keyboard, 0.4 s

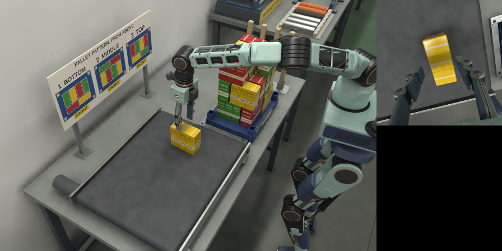R -12 917 995, 0 100 0, 54 0 84, 66. Base. Camera 1065, 0 69 73, 100 0 0

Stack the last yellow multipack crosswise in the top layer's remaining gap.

> d3 f18 w2 e1
